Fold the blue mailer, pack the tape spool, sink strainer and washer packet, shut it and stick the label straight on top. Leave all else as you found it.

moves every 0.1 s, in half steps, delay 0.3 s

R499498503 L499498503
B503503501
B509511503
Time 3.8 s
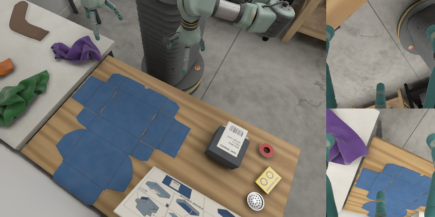C565 R433635418500600500581500442142t500418647i571541647m429541647e396585477 L521648384500600500419500558142t500582647i571459647m429459647e589604383

B519522506
R504500494 B528532509
B536540512
B540546514
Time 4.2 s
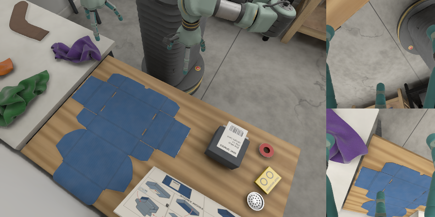C565 R434635414500600499582500442142t500418647i571541647m429541647e397585471 L522647380500600500418501558142t500582647i571459647m429459647e591604379

B542549515
L504494505 B542549515
B539545514
B534539512
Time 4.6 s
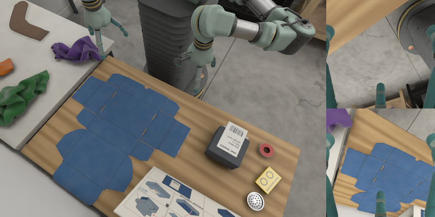C565 R444636386500600501584500445142t500418647i571541647m429541647e404586444 L533648355500600501416500555142t500582647i571459647m429459647e601604359

B527531509
B518521506
L496494509 B508509503
hold
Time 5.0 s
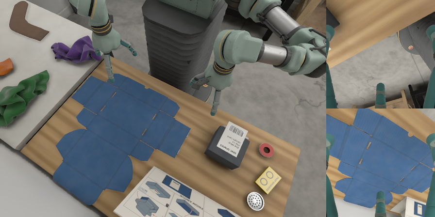C565 R454635362500600501586501448142t500418647i571541647m429541647e411585419 L544648335500600501414499552142t500582647i571459647m429459647e612604341

hold
hold
hold
hold
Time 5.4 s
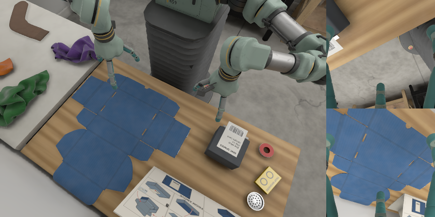C565 R454635360500600500586500449142t500418647i571541647m429541647e412585416 L545647333500600500414500551142t500582647i571459647m429459647e613604338

hold
hold
hold
hold
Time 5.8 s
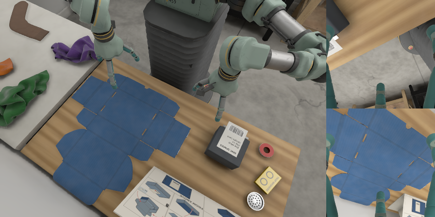C565 R455635359500600500586500449142t500418647i571541647m429541647e413585415 L545648332500600501414500551142t500582647i571459647m429459647e614604338

hold
hold
hold
R499488504e501494498 L499488504e496492499
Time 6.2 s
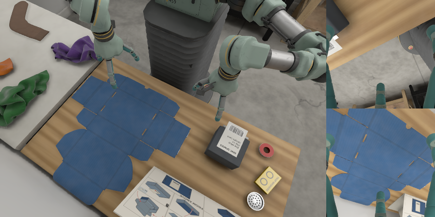C565 R455635360500600500586500449142t500418647i571541647m429541647e413585415 L545648333500600500414500551142t500582647i571459647m429459647e614604338

R499472504e501478498 L499472504e496476499
R499452504e501458498 L499452504e496458499
R499440502e501444498 L500440502e496446499
R501436504e503440497 L500436502e496442499
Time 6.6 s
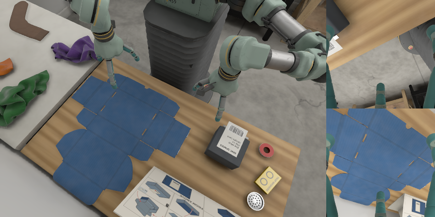C565 R455634359500600500586500449142t500418647i571541647m429541647e413584415 L545646333500600500414500551142t500582647i571459647m429459647e613603338

R500442502e501446498 L500440502e496444499
R500454502e501456496 L499452502e498452499
R499472502e500472498 L499470502
hold
